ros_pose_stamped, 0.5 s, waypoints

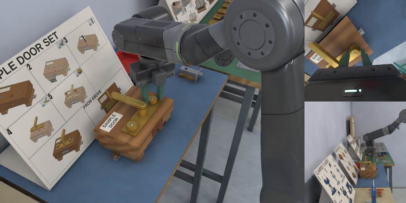R 571 120 94, 0 0 -100, 15 -99 0, 34. Base. Camera -51 343 688, 69 -25 -68, -34 -94 0
pose: {position: {x: 0.5710, y: 0.1197, z: 0.0937}, orientation: {x: -0.997, y: -0.074, z: 0.001, w: 0.000}}
gripper: {position: 0.0343}
base: {forward: 0.0000, left: 0.0000, turn_left: 0.000}

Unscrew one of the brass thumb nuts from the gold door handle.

pose: {position: {x: 0.5714, y: 0.1195, z: 0.0934}, orientation: {x: -0.997, y: 0.079, z: -0.002, w: -0.001}}
gripper: {position: 0.0333}
base: {forward: 0.0000, left: -0.0001, turn_left: 0.000}
